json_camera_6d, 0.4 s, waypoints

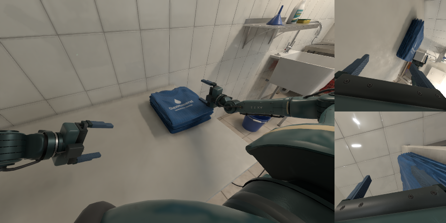R 210 -126 717, -48 -49 73, 4 81 58, 109. L -227 103 421, 52 13 85, 43 -89 -13, 110. Base. Head -28 40. Camera 1298, 0 -77 -64
{"right": {"position": [0.210, -0.126, 0.717], "rotation": [0.877, -0.306, 0.371, 0.039, 0.814, 0.580], "gripper": 0.109}, "left": {"position": [-0.227, 0.103, 0.421], "rotation": [-0.738, -0.435, 0.516, 0.434, -0.891, -0.130], "gripper": 0.110}, "base": [0.000, 0.000, 0.000], "head": [-0.489, 0.698]}

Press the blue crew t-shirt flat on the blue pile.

{"right": {"position": [0.210, -0.125, 0.718], "rotation": [0.879, -0.303, 0.367, 0.045, 0.821, 0.569], "gripper": 0.110}, "left": {"position": [-0.227, 0.102, 0.421], "rotation": [-0.738, -0.433, 0.517, 0.433, -0.892, -0.129], "gripper": 0.110}, "base": [0.000, 0.000, 0.000], "head": [-0.488, 0.698]}
